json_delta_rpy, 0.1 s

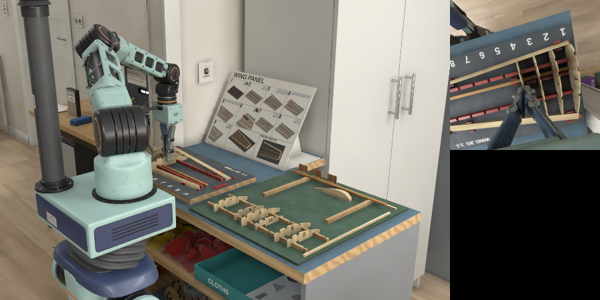R 452 429 54, -2 0 -100, -1 100 0, 2. Base. Camera -592 -1081 701, 62 72 -33, 76 -65 -1

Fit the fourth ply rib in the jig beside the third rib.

{"arm": {"grip": 0.12}}
